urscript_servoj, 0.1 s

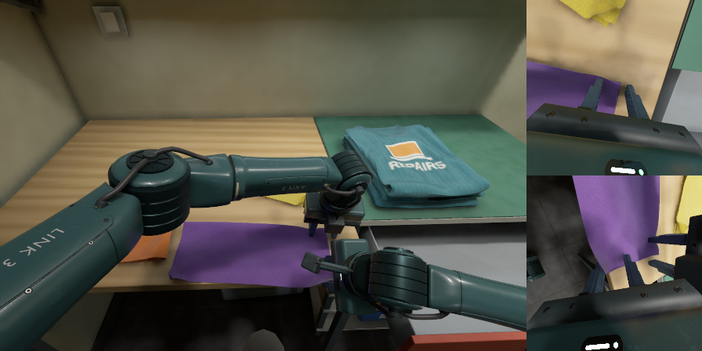R joints 42 50 -72 134 -154 78 -14, 384 -128 816, 51 18 -84, 85 1 52, 34. L joints 81 -14 -100 57 -104 77 71, 485 -137 815, 18 2 -98, -7 -100 -4, 40. Torso joints 356. Base. Head 0 40. Camera 114 0 1294, 77 0 -64, 0 -100 0
servoj([0.7316, 0.8765, -1.2648, 2.3403, -2.6864, 1.3554, -0.2410]) # right
rq_move(177) # right
servoj([1.4062, -0.2496, -1.7443, 0.9984, -1.8179, 1.3458, 1.2368]) # left
rq_move(161) # left
set_torso([0.356])
set_base([0.000, 0.000, 0.0000])
set_head([0.0007, 0.6977])

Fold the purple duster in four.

servoj([0.7335, 0.8776, -1.2631, 2.3468, -2.6840, 1.3612, -0.2398]) # right
servoj([1.4029, -0.2477, -1.7433, 0.9963, -1.8166, 1.3412, 1.2337]) # left
set_base([0.000, 0.000, 0.0001])
set_head([-0.0005, 0.6961])
